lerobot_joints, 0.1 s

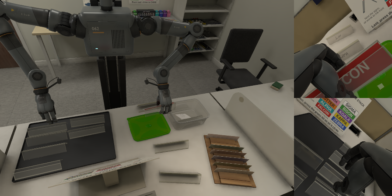R joints -34 110 -21 129 -13 -19 107, 387 -331 129, 0 1 -100, 99 16 0, 40, tips 16 19 123, 26 75 125, 6 75 124, -13 40 66. L joints 19 90 -65 137 10 -54 94, 428 262 129, -2 0 -100, -99 -11 2, 46, tips 17 6 123, 24 -56 122, 6 -56 122, -13 -54 118. Torso joints 699. Base. Camera 1024 0 814, -71 20 -68, 21 98 7
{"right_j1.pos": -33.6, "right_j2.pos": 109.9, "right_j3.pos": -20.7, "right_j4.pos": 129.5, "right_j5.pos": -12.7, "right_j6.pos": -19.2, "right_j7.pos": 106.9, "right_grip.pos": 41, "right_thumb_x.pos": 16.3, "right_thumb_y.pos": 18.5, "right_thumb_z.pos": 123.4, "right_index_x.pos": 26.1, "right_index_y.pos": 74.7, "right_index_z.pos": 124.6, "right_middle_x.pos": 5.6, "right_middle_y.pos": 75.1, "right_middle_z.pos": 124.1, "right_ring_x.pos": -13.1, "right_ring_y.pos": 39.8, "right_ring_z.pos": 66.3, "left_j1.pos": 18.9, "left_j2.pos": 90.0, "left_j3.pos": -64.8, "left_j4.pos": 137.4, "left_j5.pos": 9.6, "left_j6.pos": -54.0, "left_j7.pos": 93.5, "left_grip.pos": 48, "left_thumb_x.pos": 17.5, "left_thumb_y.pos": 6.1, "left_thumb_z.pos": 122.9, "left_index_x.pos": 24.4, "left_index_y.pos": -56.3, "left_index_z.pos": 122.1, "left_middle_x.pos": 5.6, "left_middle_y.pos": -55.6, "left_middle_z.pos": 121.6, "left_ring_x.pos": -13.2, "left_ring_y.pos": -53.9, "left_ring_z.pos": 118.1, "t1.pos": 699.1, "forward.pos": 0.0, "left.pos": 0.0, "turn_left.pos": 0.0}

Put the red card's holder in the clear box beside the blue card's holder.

{"right_j1.pos": -33.7, "right_j2.pos": 109.9, "right_j3.pos": -20.7, "right_j4.pos": 129.4, "right_j5.pos": -12.7, "right_j6.pos": -19.2, "right_j7.pos": 106.9, "right_grip.pos": 42, "right_thumb_x.pos": 16.4, "right_thumb_y.pos": 18.4, "right_thumb_z.pos": 123.4, "right_index_x.pos": 25.8, "right_index_y.pos": 74.7, "right_index_z.pos": 124.7, "right_middle_x.pos": 5.6, "right_middle_y.pos": 75.0, "right_middle_z.pos": 124.1, "right_ring_x.pos": -13.2, "right_ring_y.pos": 39.8, "right_ring_z.pos": 66.4, "left_j1.pos": 13.2, "left_j2.pos": 100.7, "left_j3.pos": -62.7, "left_j4.pos": 136.0, "left_j5.pos": 5.8, "left_j6.pos": -42.4, "left_j7.pos": 98.4, "left_grip.pos": 32, "left_thumb_x.pos": 16.1, "left_thumb_y.pos": -2.8, "left_thumb_z.pos": 123.8, "left_index_x.pos": 24.4, "left_index_y.pos": -51.1, "left_index_z.pos": 120.1, "left_middle_x.pos": 5.6, "left_middle_y.pos": -50.9, "left_middle_z.pos": 119.9, "left_ring_x.pos": -13.3, "left_ring_y.pos": -49.8, "left_ring_z.pos": 116.2, "t1.pos": 699.1, "forward.pos": 0.0, "left.pos": 0.0, "turn_left.pos": 0.0}
